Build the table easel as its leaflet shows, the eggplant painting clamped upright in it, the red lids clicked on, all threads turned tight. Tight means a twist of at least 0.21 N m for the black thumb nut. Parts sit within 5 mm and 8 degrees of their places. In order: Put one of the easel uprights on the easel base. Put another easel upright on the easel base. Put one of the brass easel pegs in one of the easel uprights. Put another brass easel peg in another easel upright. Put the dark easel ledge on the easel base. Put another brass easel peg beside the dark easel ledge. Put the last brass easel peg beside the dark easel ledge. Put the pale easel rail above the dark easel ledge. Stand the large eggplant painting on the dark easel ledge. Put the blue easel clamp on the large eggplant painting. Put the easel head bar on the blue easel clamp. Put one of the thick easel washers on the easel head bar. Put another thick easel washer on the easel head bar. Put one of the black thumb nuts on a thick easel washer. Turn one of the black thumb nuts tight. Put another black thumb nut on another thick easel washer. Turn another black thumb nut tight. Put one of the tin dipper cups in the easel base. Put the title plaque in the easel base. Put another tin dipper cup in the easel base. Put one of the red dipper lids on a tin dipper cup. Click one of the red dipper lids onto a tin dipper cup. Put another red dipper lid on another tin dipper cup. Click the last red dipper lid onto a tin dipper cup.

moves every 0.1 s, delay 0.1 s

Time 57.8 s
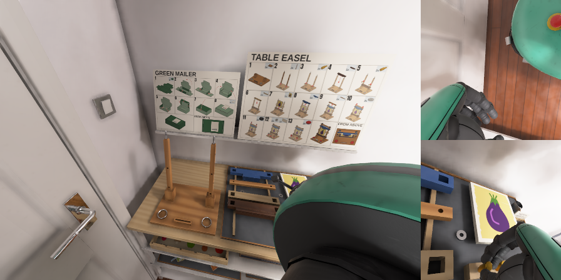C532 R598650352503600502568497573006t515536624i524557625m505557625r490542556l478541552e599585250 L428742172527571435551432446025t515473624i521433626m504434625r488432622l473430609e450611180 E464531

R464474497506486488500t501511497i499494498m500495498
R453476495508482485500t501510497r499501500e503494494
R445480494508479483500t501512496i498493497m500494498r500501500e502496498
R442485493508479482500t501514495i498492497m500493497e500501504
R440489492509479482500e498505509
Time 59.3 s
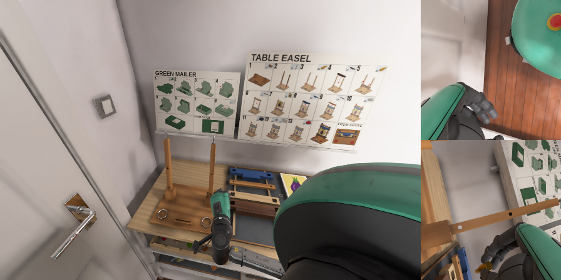C532 R510635343545557568452451573005t515536624i523556625m506556625r490543556l478541551e579603266 L428742172527571435551432446025t515473624i521433626m504434625r488432622l473430609e450611180 E464531

R441507499506484485500
R440508500506483485500
R440508502506483485500
R441508505506484485500
R442508507505484485500
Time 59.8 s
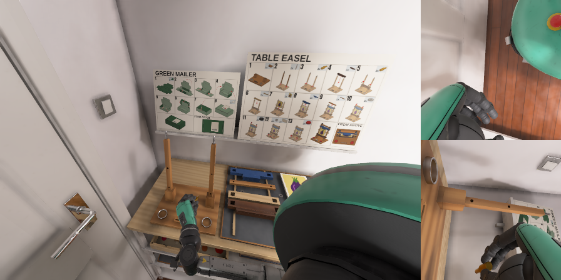C532 R477638343535535587421462548005t515536624i523556625m506556625r490543556l478541551e560609274 L428742172527571435551432446025t515473624i521433626m504434625r488432622l473430609e450611180 E464531

R445508509505485485500
R451507512505486487500
R460506514503488490500
R471506514502491492500
R483505512501494495500
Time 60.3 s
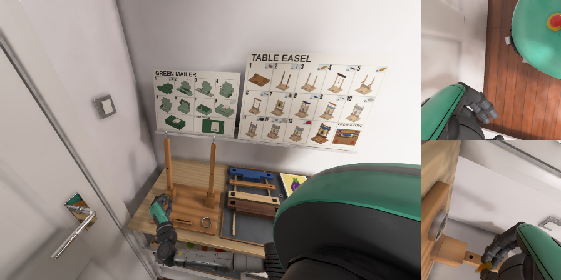C532 R451640348519520596405480523005t515536624i523556625m506556625r490543556l478541551e544609282 L428742172527571435551432446025t515473624i521433626m504434625r488432622l473430609e450611180 E464531

R492503508500497498500
R498501505
hold
hold
hold
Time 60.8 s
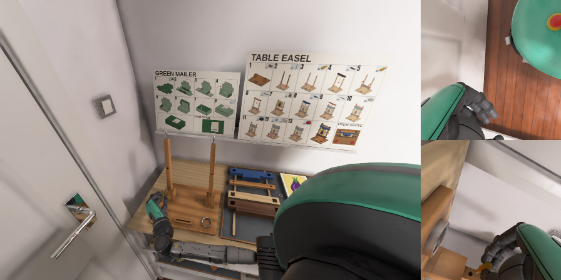C532 R447641351516518597403483519005t515536624i523556625m506556625r490543556l478541551e542609283 L428742172527571435551432446025t515473624i521433626m504434625r488432622l473430609e450611180 E464531

R501501502499499500500
R502502504
R502503507
R502503508500499500500
R502501506
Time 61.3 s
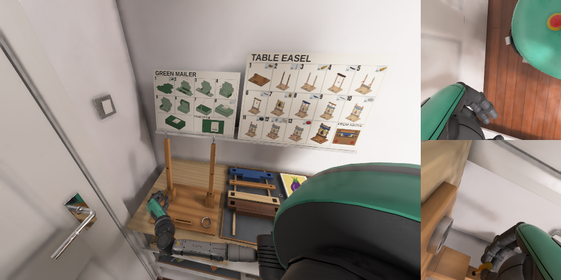C532 R448643354515519597403483518005t515536624i523556625m506556625r490543556l478541551e543608285 L428742172527571435551432446025t515473624i521433626m504434625r488432622l473430609e450611180 E464531

R501500504
hold
R500500500
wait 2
R500499501499500500500
hold
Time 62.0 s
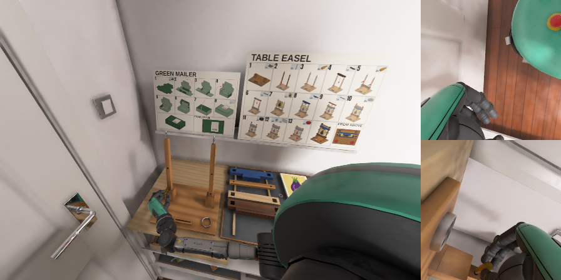C532 R448643355514519597403483518005t515536624i523556625m506556625r490543556l478541551e543608285 L428742172527571435551432446025t515473624i521433626m504434625r488432622l473430609e450611180 E464531

R501500502500501500500
R501500504
R501500505
R501501507
R502502508
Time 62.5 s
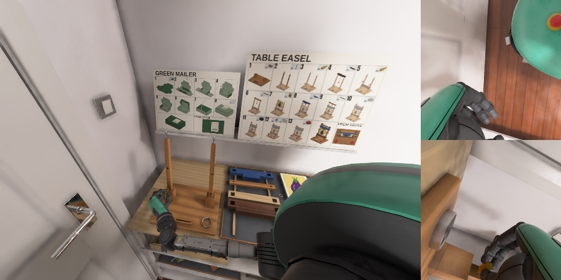C532 R449643357515520597403483519005t515536624i523556625m506556625r490543556l478541551e543608286 L428742172527571435551432446025t515473624i521433626m504434625r488432622l473430609e450611180 E464531

R502502508
R501501507
R501501505
hold
hold
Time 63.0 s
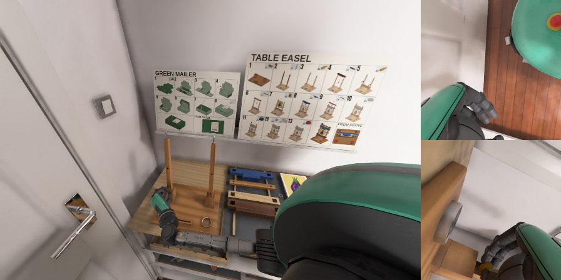C532 R449644360515520597403483519005t515536624i523556625m506556625r490543556l478541551e543607287 L428742172527571435551432446025t515473624i521433626m504434625r488432622l473430609e450611180 E464531

hold
Rt501507498i499495498m500497499
Rt499500500i500499500m500499500
Rt500499500i500501500m500501500
Rt500499500i500502500m500502500
Rt500499500i500503500m500503500
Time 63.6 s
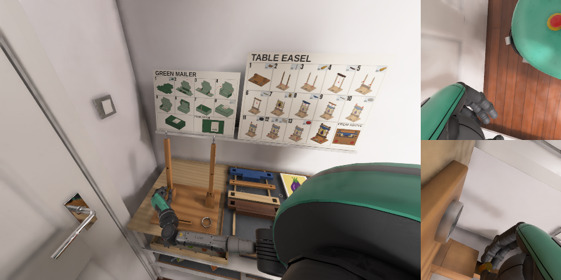C532 R449644360515520597403483519008t514534624i524557626m505557625r490543556l478541551e543607287 L428742172527571435551432446025t515473624i521433626m504434625r488432622l473430609e450611180 E464531

Rt500498500i500503500m500503500
Rt501495500i500506500m500506500r500499504l500499503
hold
Rm501504500r500498507l501498506
Rr500500504l501499504
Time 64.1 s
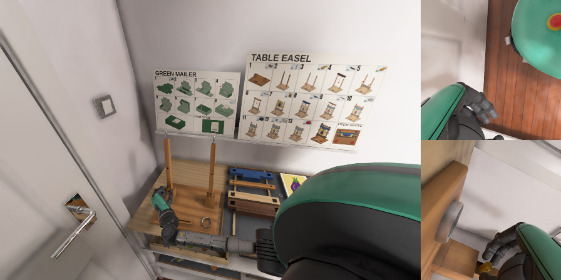C532 R449644360515520597403483519020t515530624i523564625m506564625r490542559l478540553e543607287 L428742172527571435551432446025t515473624i521433626m504434625r488432622l473430609e450611180 E464531

Rr500501503l500500502
Rr500500502l500500502
hold
hold
R500499498t500498500i500502500m500502500r500499501l501500501
R499498494l501500501
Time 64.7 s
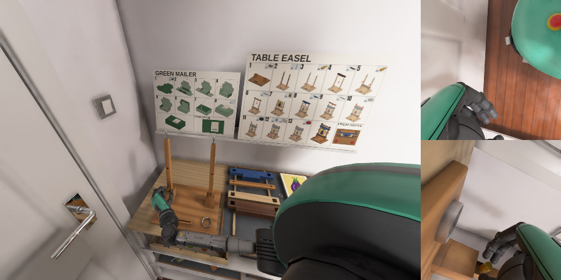C532 R449644360515520597403483519021t515529624i523565625m506565625r490541564l478539558e543607287 L428742172527571435551432446025t515473624i521433626m504434625r488432622l473430609e450611180 E464531

R499497488499501500500r500499501
R501496482499502501500l500500501
R507494476498504504500r500500501
R515491471497508507500
R526489470494512510500e517505479
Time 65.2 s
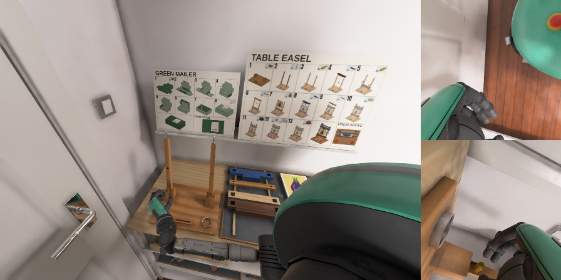C532 R451641351519523595405479524025t515527624i524567625m507567625r490540566l479539560e546610280 L428742172527571435551432446025t515473624i521433626m504434625r488432622l473430609e450611180 E464531

R537488472493515513500
R547488479492518515500
R553489485491519516500
R557490492491519516500
R560491498491519516500
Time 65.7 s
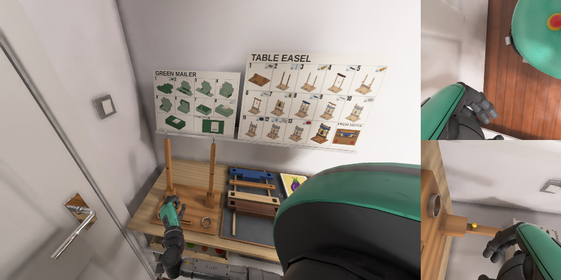C532 R475636338536545582424463554025t515527624i524567625m507567625r490540566l479539560e561610268 L428742172527571435551432446025t515473624i521433626m504434625r488432622l473430609e449611180 E464531

R561492503492519515500
R561494507492518514500
R561495510492517514500
R562496512493517514500e532484490
R562497513494517513500e531482491
